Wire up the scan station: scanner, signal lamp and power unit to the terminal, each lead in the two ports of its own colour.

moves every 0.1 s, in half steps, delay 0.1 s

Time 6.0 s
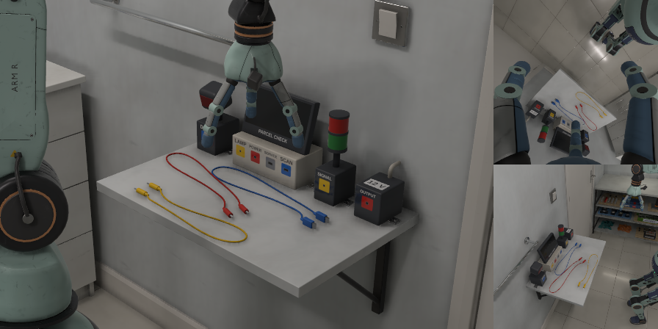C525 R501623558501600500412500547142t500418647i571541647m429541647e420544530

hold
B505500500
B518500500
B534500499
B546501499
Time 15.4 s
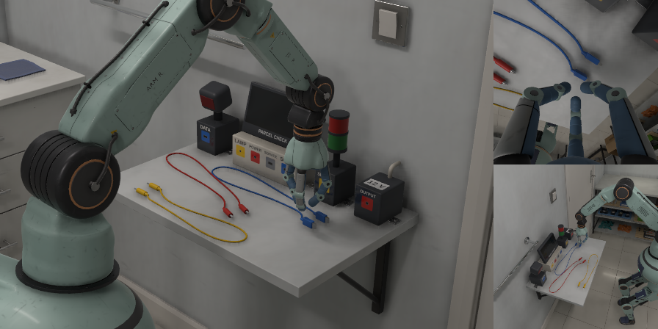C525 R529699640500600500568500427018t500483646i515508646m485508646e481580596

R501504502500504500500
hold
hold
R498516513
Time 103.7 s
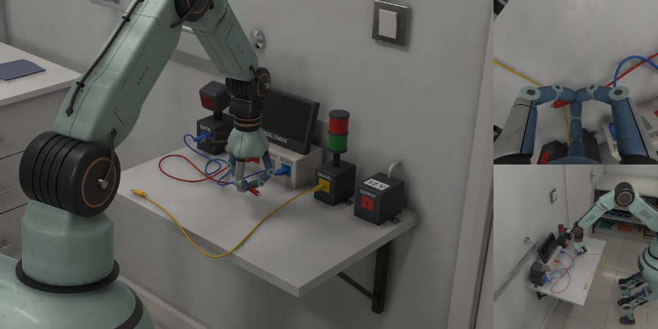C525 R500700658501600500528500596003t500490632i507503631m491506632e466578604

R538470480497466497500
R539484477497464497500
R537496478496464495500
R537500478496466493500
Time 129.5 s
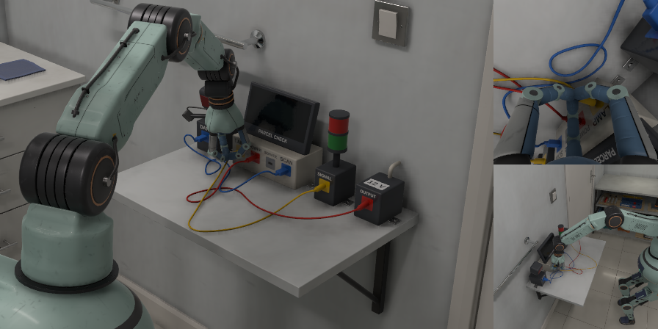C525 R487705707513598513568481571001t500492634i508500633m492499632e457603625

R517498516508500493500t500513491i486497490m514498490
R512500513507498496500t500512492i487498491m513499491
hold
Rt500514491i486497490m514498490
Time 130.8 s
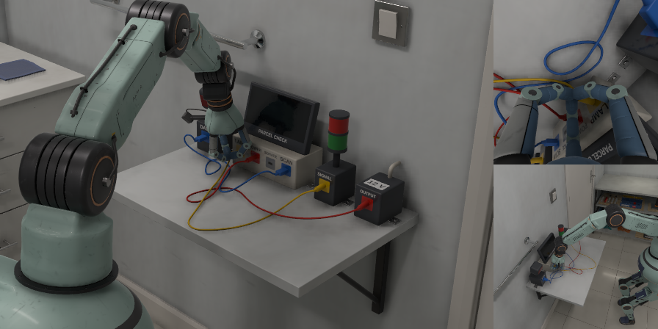C525 R488705707517597518567476570000t500492634i508499633m492499632e457601624

R493500492i482493484
R496500493t500511490i486495488m514496488
Rt500500496i496501495m504501495
Rt500490500i506506499m494507500
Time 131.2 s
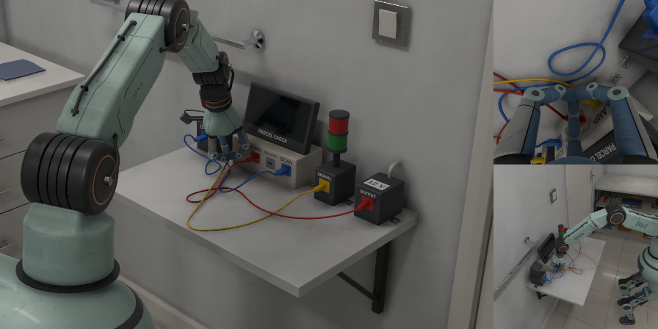C525 R487705706517597518567475570000t500494633i508502633m492501632e456599623

Rt500487501i508507500m492508501
R500498500t500490501i509507501m491509502
Ri505503501m495505501
Ri501501500m499502500
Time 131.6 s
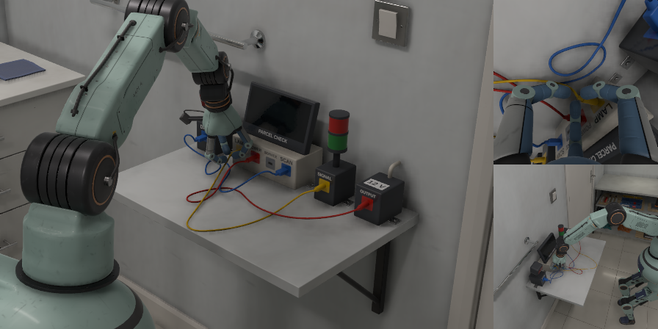C525 R487705706517597518567475570020t500482633i516509632m484509633e456599623

Rm501500500
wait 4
R497494497
R494484494
R491478490
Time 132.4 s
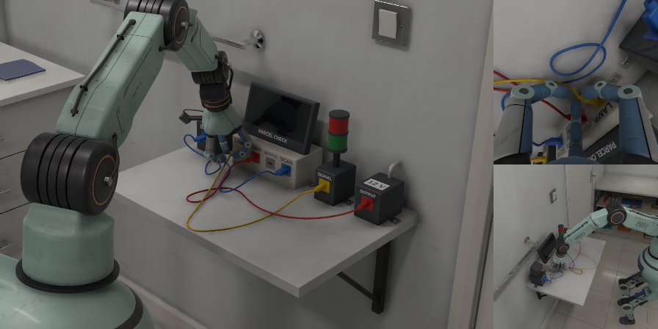C525 R486703705517597518567475570020t500482633i515509632m485509633e456597623

R488476489
R485476484
R481474479
R472472471498500501500
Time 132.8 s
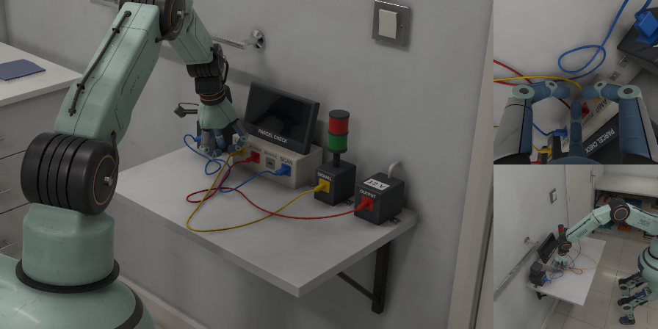C525 R483698702517597519567475570020t500482633i515509632m485509633e454590619

R463466463497500503500
R454456454494500506500
R452452446490500507500
R447448443488500510500
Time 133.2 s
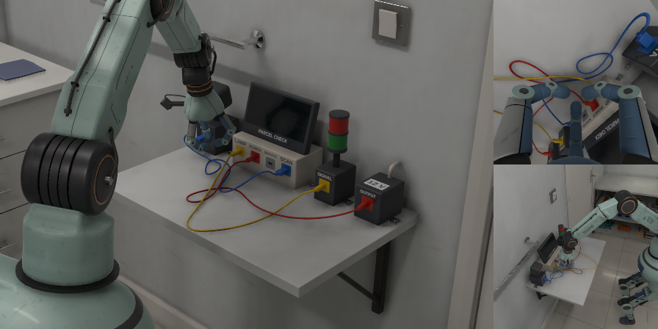C525 R474689692514598515568480571020t500482633i515509632m485509633e450579613

R447446443487500512500t500497500i503502500m496502500
R447446443487500512500t500486501i514507502m486507502
R447448445488500510500t500483507i520511513m480511513
R451452450488500510500t500478513i517510512m483510512
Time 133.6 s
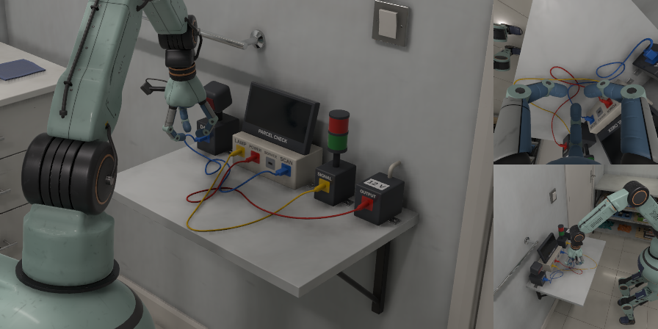C525 R462678680506600507569491572044t500471635i526515636m474515637e445568603

R457456455490500509500i513508510m487508510
R468466464492500507500
R475474474494500506500
R485486486t500499500
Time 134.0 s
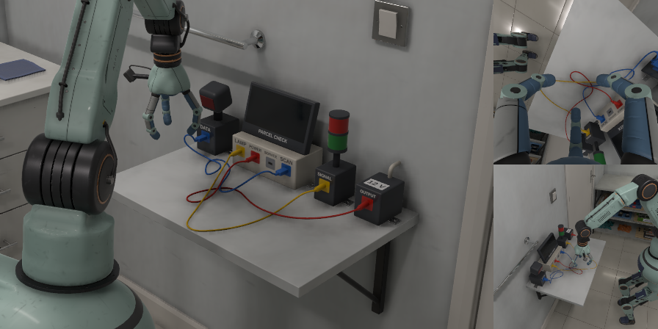C525 R455670671501600502569498572073t500456647i539523646m461523647e443562597

Rt500499500
hold
hold
R503508516499500498500t500506494i492495490m508495490
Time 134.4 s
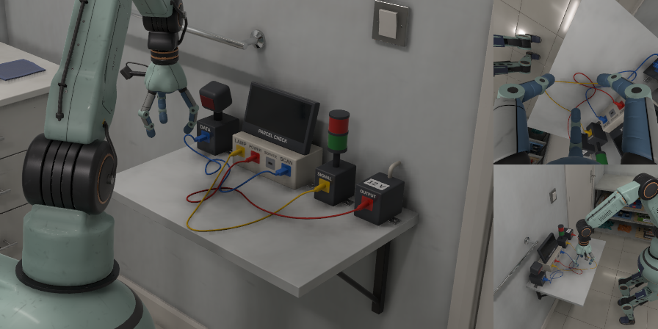C525 R454669671500600501569499572074t500455647i539523646m461523647e443562596

R504514532501500497500t500511490i490494487m510494487
R505522549503500497500t500512487i490494488m510494488
R505526557505500496500t500511491i490494494m509495494
R504528561505500494500i490494498m510494498
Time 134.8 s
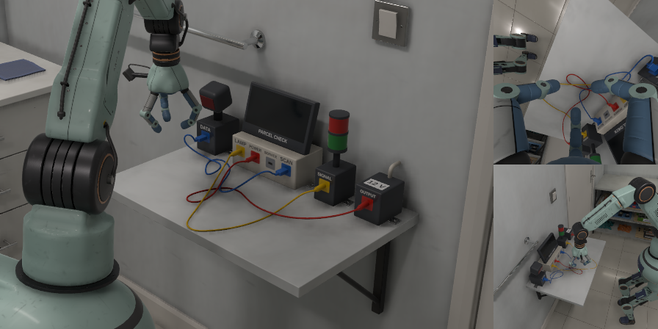C525 R455674680503600503569496572046t500469634i527515633m473516634e443568604

R505528563505500494500t500504499i490494499m509495499
R506528565507498496500t500503499i495497499m505497499
R506528565507500496500t500505500i495497500m505497500
R506528565506500494500t500507500m504498500
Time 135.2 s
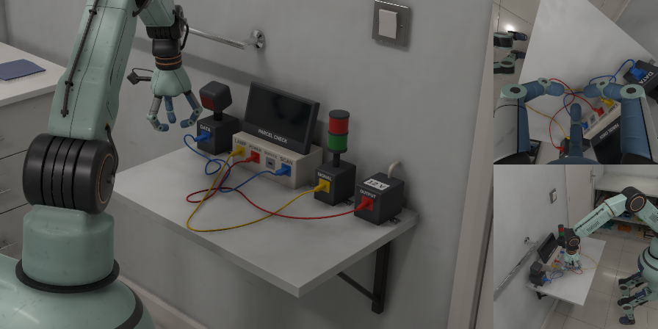C525 R456680694506600506569492572029t500474633i518510633m481511633e443578614

R506530565506500494500t500505500
R506530565506498494500t500504500
R506528565507498496500t500499499i499499499m501499499
R508528565507500496500t500502498i496498497m505497497
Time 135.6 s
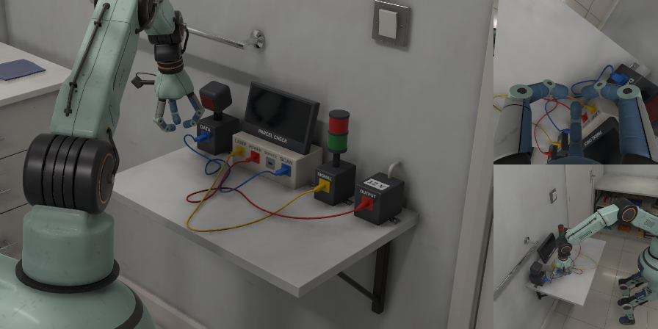C525 R457686709510599510568486572022t500480633i515509633m485509633e443591622

R509530562505500494500t500503500i500500499m500499500
R511534555505500496500t500503499i497498498m503498498
R512536546t500505498i494497497m506497497
R515532535504500499500t500501501i501501501m498501501
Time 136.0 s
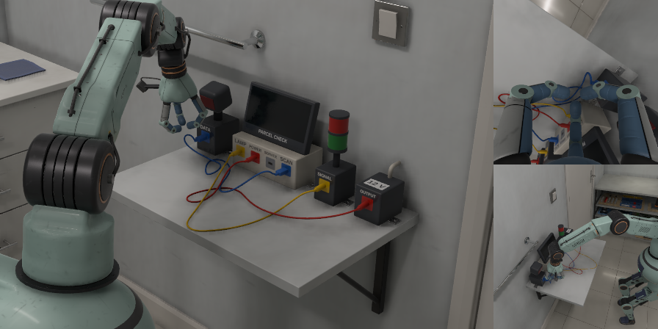C525 R460693721512599512568483572014t500483631i512507630m488507631e443607630

R516526524i503502502
R513520515t500498502
R509516510
R507512508
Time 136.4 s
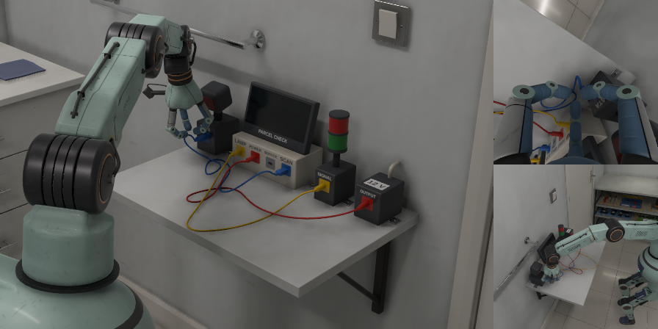C525 R462698725512598513567482572019t500482633i515509632m485508632e444616632

R506512506
hold
hold
R500500500
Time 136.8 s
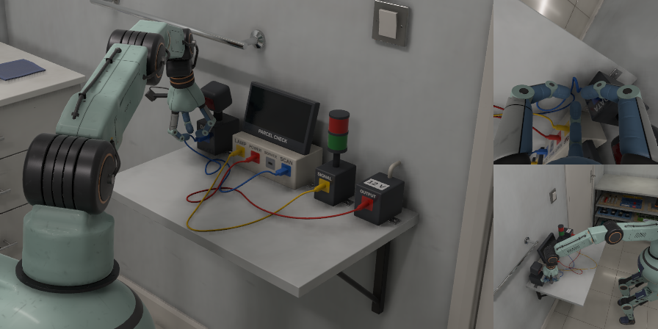C525 R463699725513598513567482572019t500482633i515509632m485508632e444619633

hold
R501502502499500498500
R501504502501500497500
R501508504505500496500
R501510504506500494500
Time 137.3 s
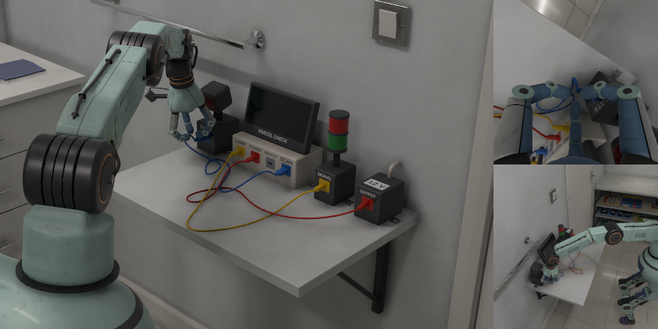C525 R463700726514598514567480571019t500482633i515509632m485508632e444618633

R501512504506498494500
R502514506506498494500
R504516505506500494500
R503520503505500494500
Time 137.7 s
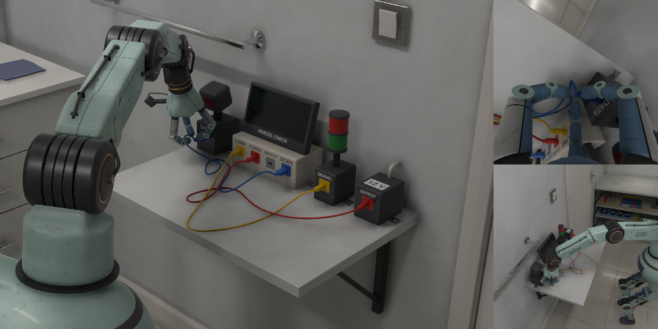C525 R464703727518596519566474571019t500482633i515509632m485508632e443616633

R503520503503500497500
R501518504
R501512502
R500506500
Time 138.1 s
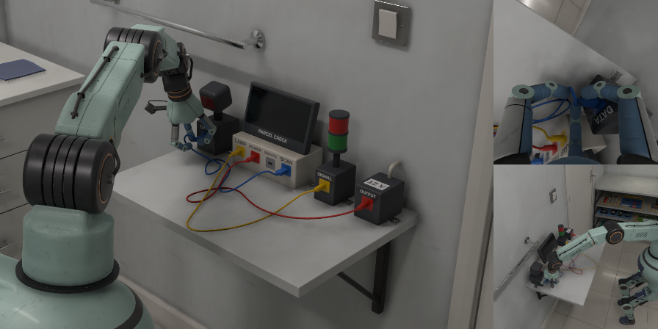C525 R465706728520596521565471570019t500482633i515509632m484508632e443618633

hold
Rt500506500i496498500m500501500
hold
Ri500500501
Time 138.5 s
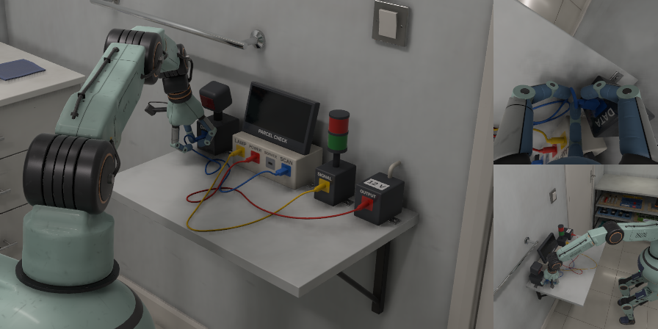C525 R464707728520596521565471570016t500486633i513508633m484509633e443618633

Rt500500499i499500500m501500500
Rt500502498i495498497m505497497
Rt500505496i490495493m510495494
Rt500509494i487492490m514493491
Ri489494492
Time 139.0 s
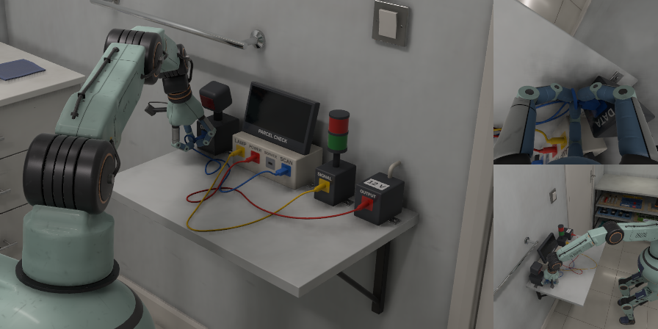C525 R465707728520596521565471570003t500492629i508504629m490505629e443618633

Rt500505498i491495495m509496495
Rt500505498m509496495
hold
Rt500506497i490495494m510496494
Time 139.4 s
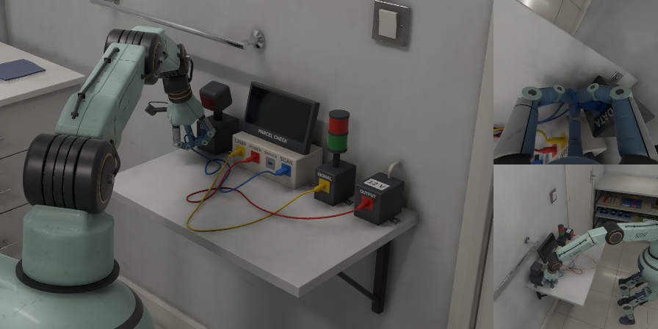C525 R465707728520596521565471570000t500494629i507503629m491504629e443619633

Rm510496494
Rt500505497i491496495m509496495
Rt500503499i493497497m507498497
Rt500500501i496499499m504500499
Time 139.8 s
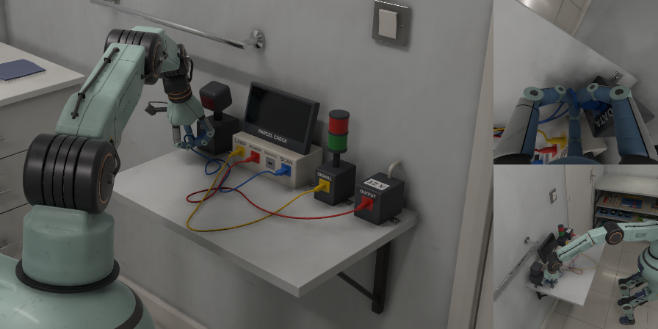C525 R465707728520596521565471570000t500495630i508503630m491503630e443619633

R500500500t500499501i497500500m503501500
R503500501i497500500m502501500
R504500505i498501500m502501500
R506500506t500499500i498501500m502501500
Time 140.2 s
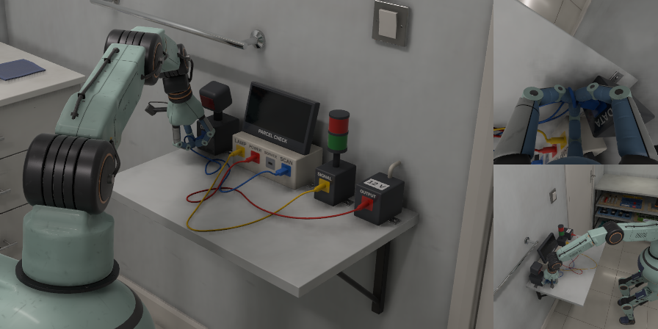C525 R465707728520596521565471570001t500494631i508502631m490503631e443619633

R507500508m502502500
R509500508t500500501i498502501
R509500510i499503501m502503501
R512500511
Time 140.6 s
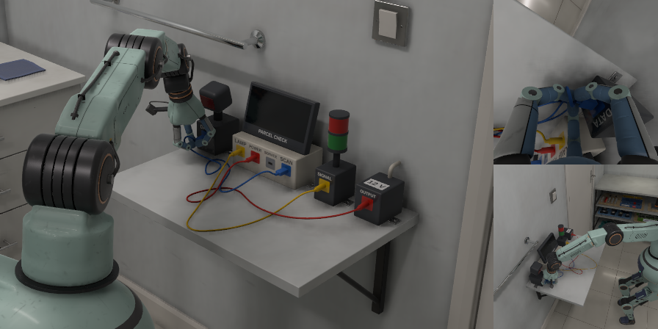C525 R465707729520596521565471570002t500492633i508500631m489501631e443621633

R512500511t500501500m502504501
R511500509502500499500
R511500509
Rm501506501
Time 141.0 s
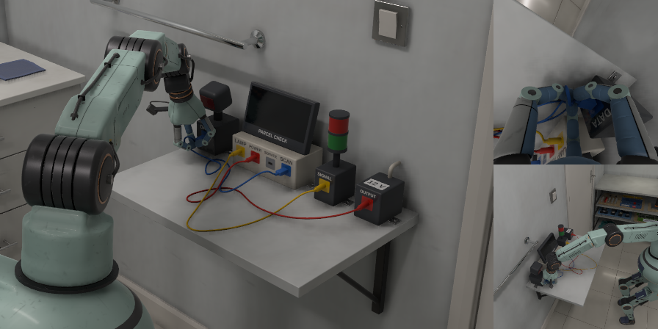C525 R465707729520596521565471570003t500490633i508499631m489499631e443622634

hold
Rt500504498i497504500m503505500
R514500510t500510494i489499494m511501495
R514500512t500516488i482495486m518496487
R517498514t500520483i476492478m523494480
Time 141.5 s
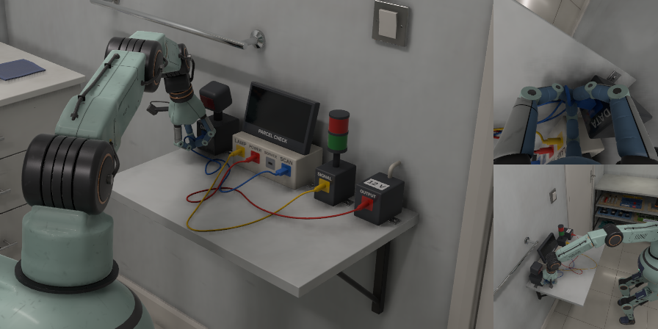C525 R466707729520596521565471570002t500491633i508499631m491498629e443623634

R517500514
R519500515
R520500517t500519486m522495482
hold
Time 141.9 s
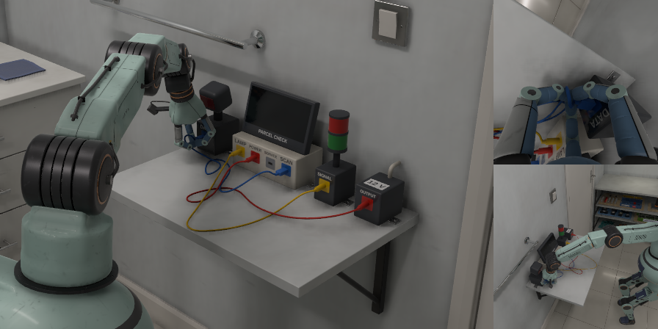C525 R466707730520596521565471570001t500491631i507497631m491497629e443625634

hold
R514500510
R510498505t500519486i478493478m521495481
R507500502t500513490i484497485m515498487
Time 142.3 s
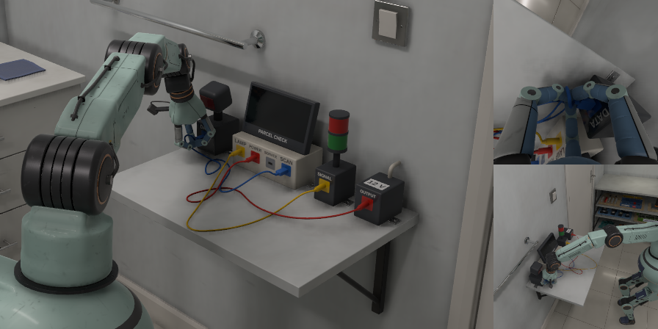C525 R466707730521595522565470570001t500492631i508498631m492496630e443623634

R501498497t500500498i497504496m502505497
R501498496t500490502i508510502m492510503
R498498494t500489503i508510503m490512504
R496498493t500490503i510509504m490513504
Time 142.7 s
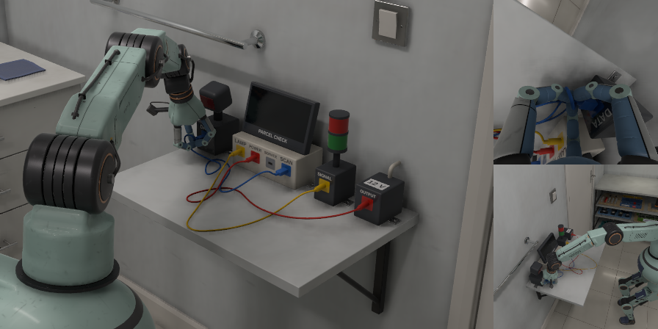C525 R465707728521595522565470570011t500485632i512503630m487503631e443619633

R496498495t500496501i508509503m492510503
Ri505507502m498504501
R497500497i500503501m501500500
Ri498499500m502498500
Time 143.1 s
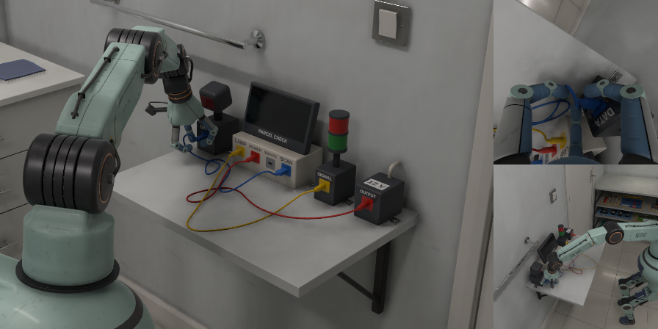C525 R465707728520596521565471570026t500481633i519512633m482511633e443618633

Rm502498499
hold
hold
R500488500
R500476500
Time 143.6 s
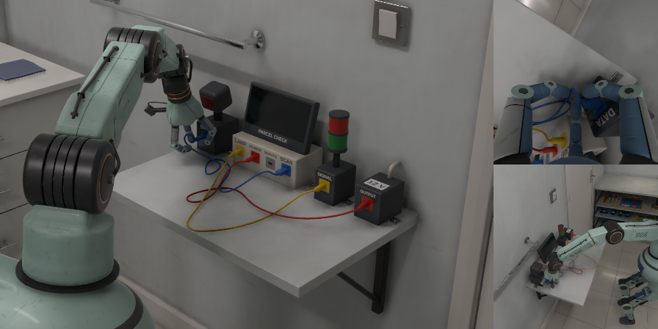C525 R464707727520596521565471570023t500481633i517510633m483510632e443617633

R500468500
R499466498
R494458494498500501500
R488450487497500503500
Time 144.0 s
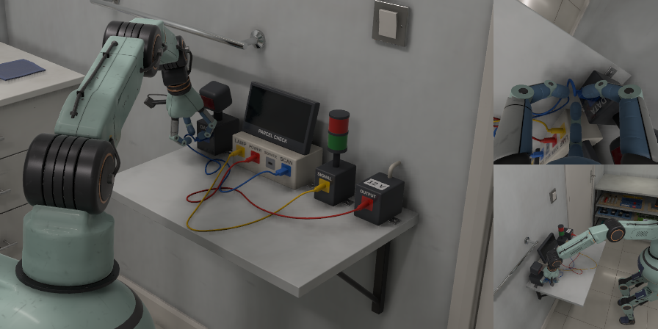C525 R464700727520596521565471570023t500481633i517510633m483510632e442612631

R473444473494500506500
R459442454490500509500t500494499i505503499m495503500
R449440445487500510500t500486502i515509505m485509506
R446438441485500513500t500482510i521512514m478512514
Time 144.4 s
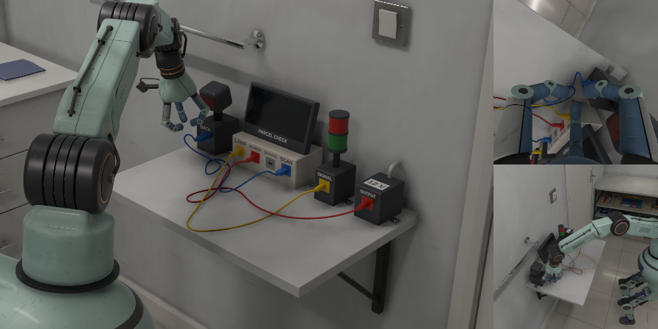C525 R457688720516597517566477571028t500478633i519511633m481511633e440597626

R444438440486500515500t500481513
R444438440486502515500i510506508
R447442445485502513500m497502502
R456452453487500510500
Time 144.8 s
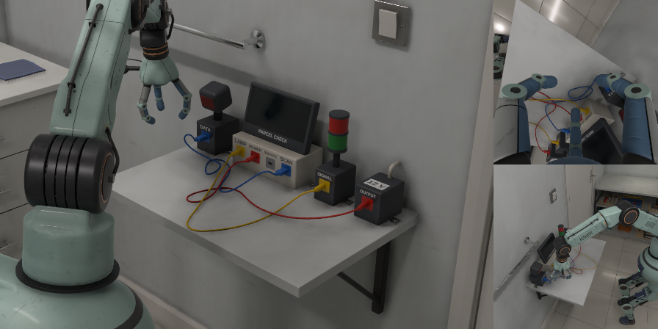C525 R445674707506600507568491573072t500457646i539522647m461522646e437584619

R466462465490500509500
R475472474492500507500t500498500
R485484486
hold
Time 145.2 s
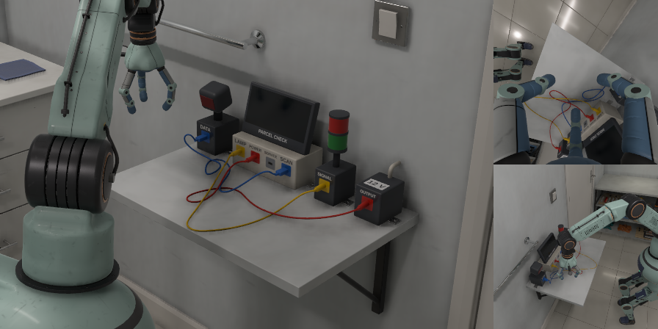C525 R438667699500600500568499573074t500456646i539523647m461523646e436579616

hold
hold
hold
hold
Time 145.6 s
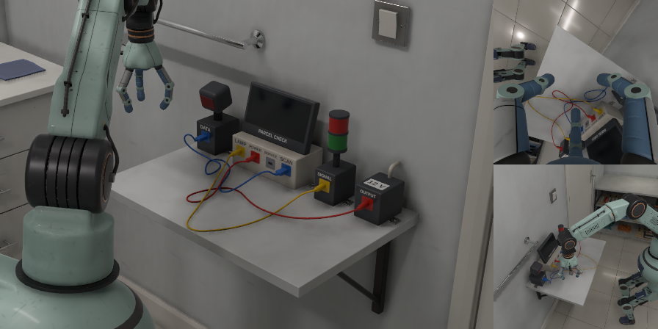C525 R438667699500600500568500573074t500455646i539523647m461523646e436579616

hold
hold
hold
hold
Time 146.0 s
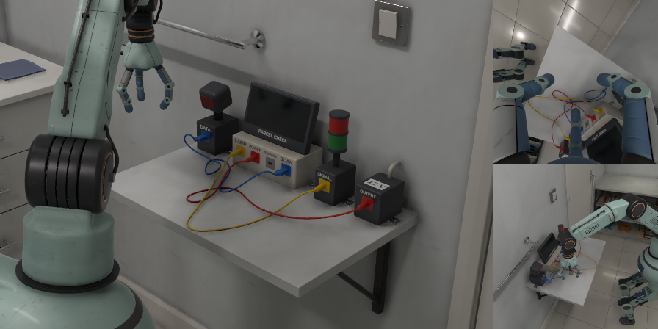C525 R438667699500600500568500573075t500455646i539523647m461523646e436579616

hold
hold
hold
hold
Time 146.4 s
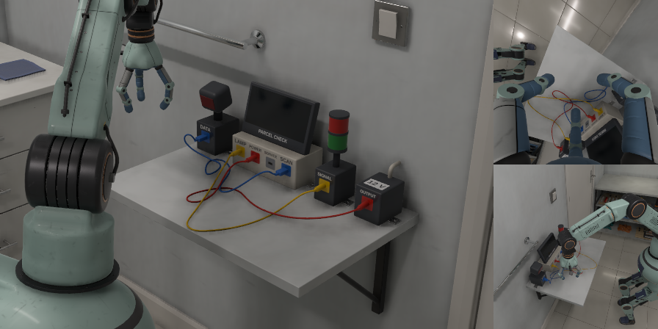C525 R438667699500600500568500573075t500455646i539523647m461523646e436579616

done
